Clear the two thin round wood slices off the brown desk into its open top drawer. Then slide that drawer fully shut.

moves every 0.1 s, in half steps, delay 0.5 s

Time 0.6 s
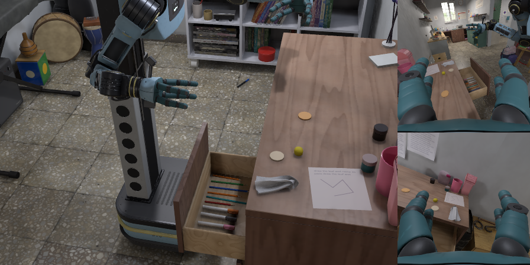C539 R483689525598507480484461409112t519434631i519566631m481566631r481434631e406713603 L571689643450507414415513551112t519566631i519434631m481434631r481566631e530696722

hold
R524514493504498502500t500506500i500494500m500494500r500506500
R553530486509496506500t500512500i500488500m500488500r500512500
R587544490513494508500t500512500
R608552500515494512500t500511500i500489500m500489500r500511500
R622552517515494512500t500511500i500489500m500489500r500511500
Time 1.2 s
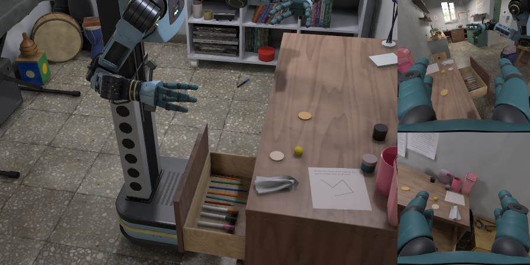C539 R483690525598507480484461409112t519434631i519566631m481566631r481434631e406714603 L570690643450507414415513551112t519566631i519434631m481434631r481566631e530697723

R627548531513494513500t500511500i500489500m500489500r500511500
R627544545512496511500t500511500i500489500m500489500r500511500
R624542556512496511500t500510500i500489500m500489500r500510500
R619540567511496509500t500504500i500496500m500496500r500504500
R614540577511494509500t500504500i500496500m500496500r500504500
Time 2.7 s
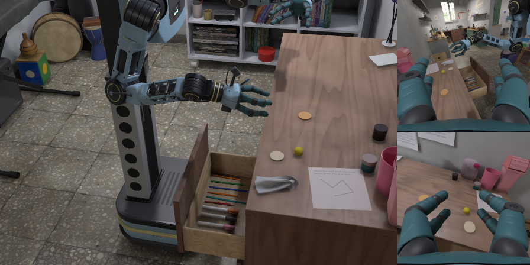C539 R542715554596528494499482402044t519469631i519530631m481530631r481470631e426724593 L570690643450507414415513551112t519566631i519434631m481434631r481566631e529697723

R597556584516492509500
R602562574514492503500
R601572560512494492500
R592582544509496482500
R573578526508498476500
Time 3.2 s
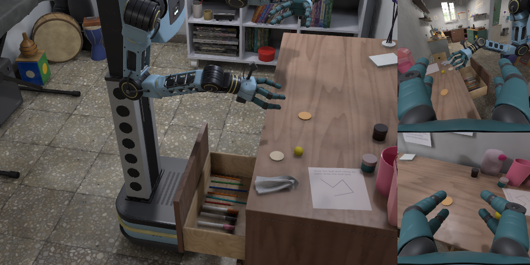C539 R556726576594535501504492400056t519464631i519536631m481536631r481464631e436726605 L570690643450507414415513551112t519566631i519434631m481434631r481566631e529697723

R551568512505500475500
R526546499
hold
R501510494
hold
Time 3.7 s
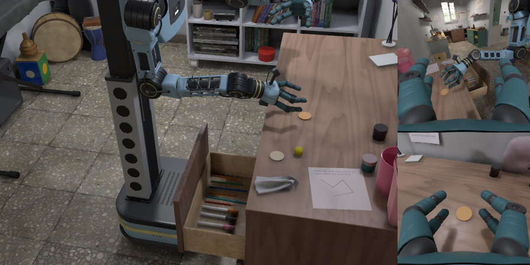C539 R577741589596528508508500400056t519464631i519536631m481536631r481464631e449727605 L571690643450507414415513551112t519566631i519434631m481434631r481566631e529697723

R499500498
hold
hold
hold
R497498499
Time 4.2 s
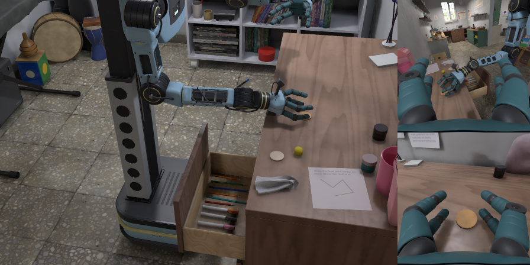C539 R579745588597523507507500400056t519464631i519536631m481536631r481464631e450727598 L570690643450507414415513551112t519566631i519434631m481434631r481566631e529697723

R496498498
hold
hold
R497498499
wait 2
R497500499
R499506498499500498500
R501510497
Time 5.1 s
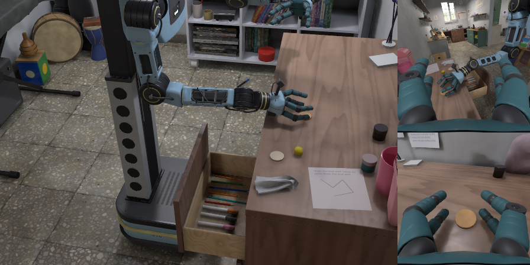C539 R579745588597523507507500400056t519464631i519536631m481536631r481464631e450727598 L570690643450507414415513551112t519566631i519434631m481434631r481566631e529697723

R503512493
R503512493
R501512497
R499514498
R497514499
R497514499
R497514499
R498516501
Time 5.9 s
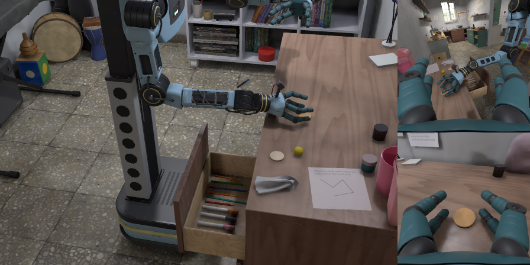C539 R580747587597522507507500400056t519464631i519536631m481536631r481464631e451727595 L570690643450507414415513551112t519566631i519434631m481434631r481566631e529697723

R498498501
hold
hold
hold
hold
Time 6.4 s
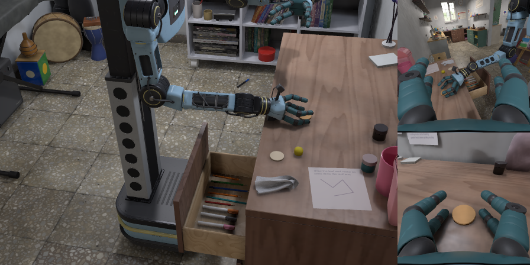C539 R580749587597522507507500400056t519464631i519536631m481536631r481464631e451727593 L570690643450507414415513551112t519566631i519434631m481434631r481566631e529697723

Rr500499500
Rt500505500i500495500m500495500r500504500
Rt500512500i500488500m500488500r500512500
R497502499t500512500
R497504499t500512500i500488500m500488500r500512500
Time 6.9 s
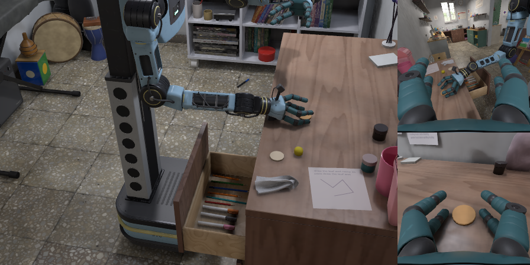C539 R580749587597522507507500400056t519464631i519536631m481536631r481464631e451727594 L571690643450507414415513551112t519566631i519434631m481434631r481566631e529697723

Rt500510500i500489500m500501500r500499500
Rt500499500i500500499m500497500r500503500
R500506500i500503500m500497499r500503499
hold
hold
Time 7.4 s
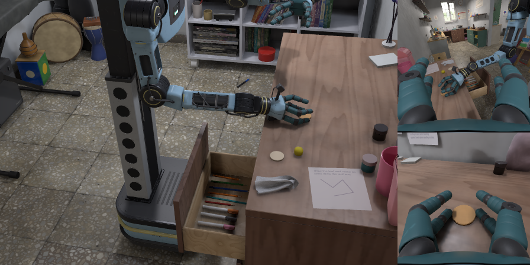C539 R580749587597522507507500400033t519476631i519525631m481529631r481471631e451727593 L570690643450507414415513551112t519566631i519434631m481434631r481566631e529697723

Ri500501500
hold
R497502499
R497494499
R498482501
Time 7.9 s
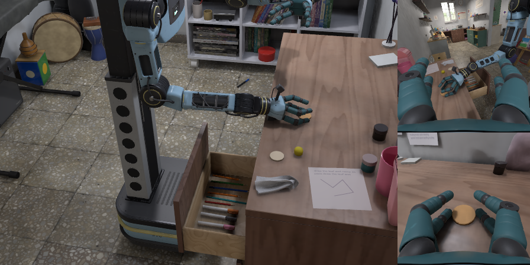C539 R580749587597522507507500400034t519475631i519525631m481529631r481470631e451727593 L570690643450507414415513551112t519566631i519434631m481434631r481566631e529697723

R498468501
R498440501
R497420499
R497430499
hold
R499482498
hold
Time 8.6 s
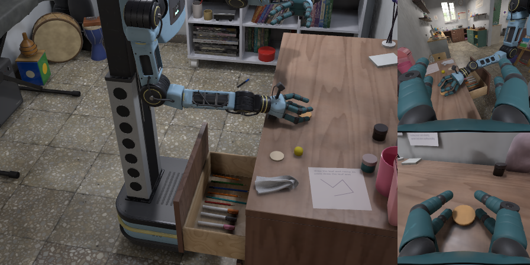C539 R580744587597522507508500400034t519475631i519525631m481529631r481470631e451728597 L571690643450507414415513551112t519566631i519434631m481434631r481566631e529697723

hold
hold
hold
hold
hold
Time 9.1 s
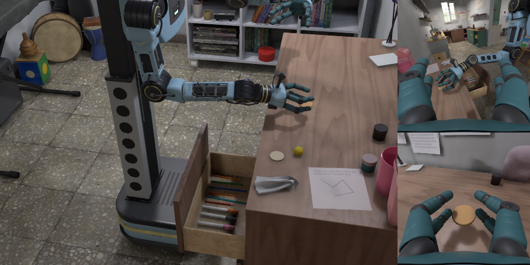C539 R580737587597522507507500400034t519475631i519525631m481529631r481470631e452727601 L570690643450507414415513551112t519566631i519434631m481434631r481566631e529697723

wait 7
Re497502473
Re491502443
Re489500418
Re492496412
R496498501e494492415
R480486499501498509500e487494441
R460472498499498520500e477496470
R434460491499504532500e466500496
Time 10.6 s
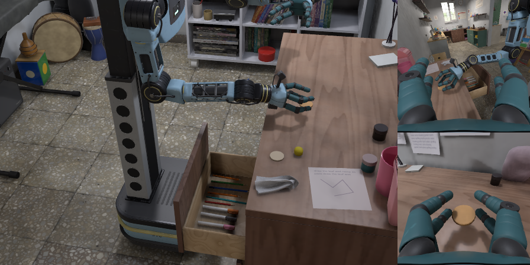C539 R580737587597522507507499400034t519475631i519525631m481529631r481470631e450728595 L570690643450507414415513551112t519566631i519434631m481434631r481566631e529697723

R416456482501514538500e462502518
R412466472503528534500e459504547
R416480465505540526500
R424494459506548516500
R432502456505552511500
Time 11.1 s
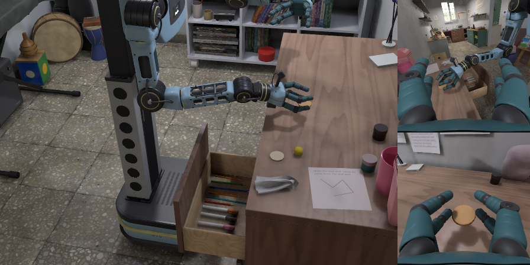C539 R577735587596528507508500400034t519475631i519525631m481529631r481470631e446727585 L571690643450507414415513551112t519566631i519434631m481434631r481566631e529697723

R436506454504552507500
R437508456504554507500e481486597
R437510456504554507500e481486573
R438510457504554507500e482488548
R439510456504554507500e485492527
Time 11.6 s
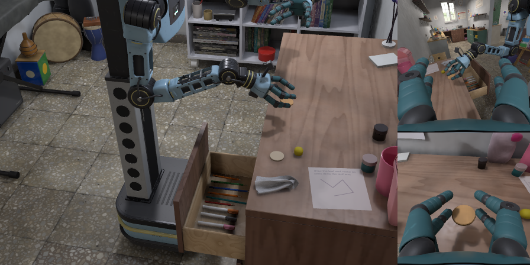C539 R560730580588545487484503401034t519475631i519525631m481529631r481470631e438727598 L570690643450507414415513551112t519566631i519434631m481434631r481566631e529697723

R439508456503554505500e489496512
R439508456504554507500e493498500
R439508456504554507500e496502491
R438508455506554506500e504500499
R441510455505554504500e511502505
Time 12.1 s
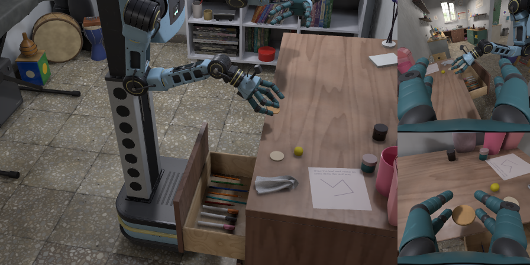C539 R549732572578549462454505412034t519475631i519525631m481529631r481470631e434725611 L570690643450507414415513551112t519566631i519434631m481434631r481566631e530697723

R441510455504554507500e516504502
R441508455504554507500e522504504
R441508455504554507500e524506493
R440510454504554507500e526506492
R440514454504554507500e529506497
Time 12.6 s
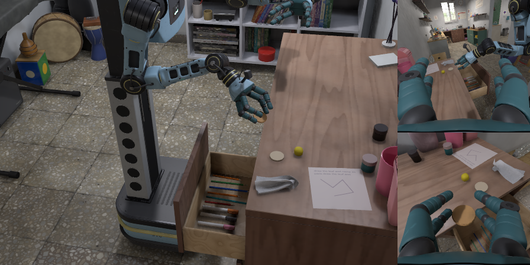C539 R536734562556554437423506436034t519475631i519525631m481529631r481470631e432724611 L570690643450507414415513551112t519566631i519434631m481434631r481566631e529697723

R439520452507552507500e531506496
R439542449510552508500e530506494
R442566445513548508500e527504494
R449598445514540507500e522504493
R459620450516530506500e513504491
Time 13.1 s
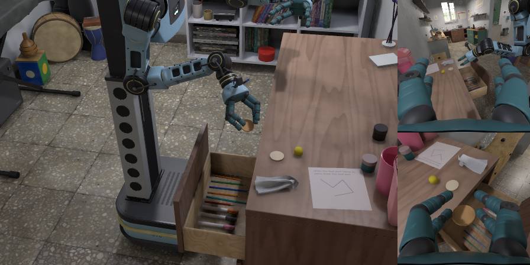C539 R525735553532557424407504464034t519475631i519525631m481529631r481470631e436725610 L570690643450507414415513551112t519566631i519434631m481434631r481566631e529697723

R472636458518518505500e507504486
R481642465518506502500e506504479
R489646469520500501500e505504475
R493646471519494499500e506504469
R504646473519490499500e517504472
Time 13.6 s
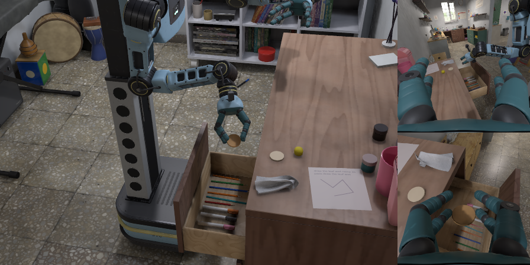C539 R514749542503564423400501497034t519475631i519525631m481529631r481470631e440726608 L570690643450507414415513551112t519566631i519434631m481434631r481566631e529697723

R512646475516484499500e530504477
R534632479514472500500e542504469
R557616484512462499500e553502472
R577590489509452499500e556500465
R588570492506448498500
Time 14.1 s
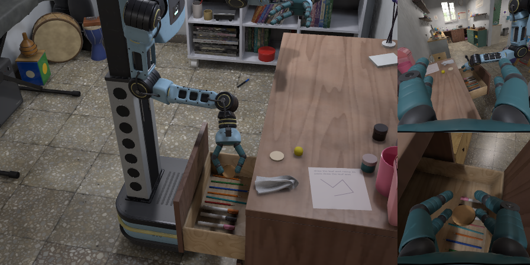C539 R512775536500572430400499499034t519475631i519525631m481529631r481470631e442727604 L570690643450507414415513551112t519566631i519434631m481434631r481566631e529697723

R590554495503448498500
R587546497502450499500
R572542495502460499500
R553544496502470499500
R535544498
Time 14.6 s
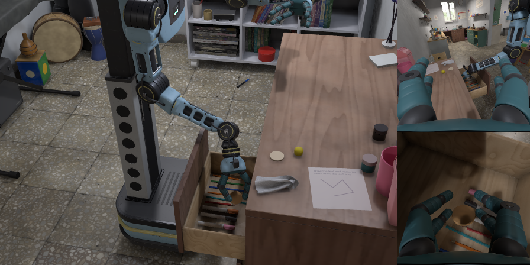C539 R523800532515577438403499475034t519475631i519525631m481529631r481470631e452727598 L570690643450507414415513551112t519566631i519434631m481434631r481566631e529697723

R520542501502488499500
R511530502t500498500i500502500m500499500r500501500
Rt500493500i500507500m500503500r500497500
Rt500490500i500510500m500508500r500493500
R498500501500500500500t500490500i500510500m500508500r500492500
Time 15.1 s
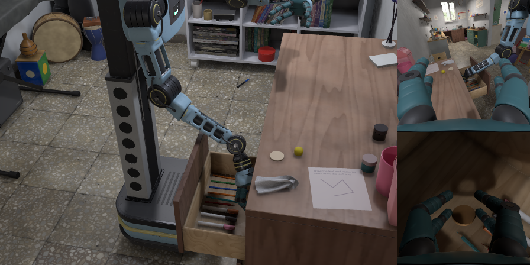C539 R536810531530577444412500452034t519475631i519525631m481529631r481470631e462725589 L570690643450507414415513551112t519566631i519434631m481434631r481566631e529697723

Rt500494500
Rr500497500
hold
hold
hold
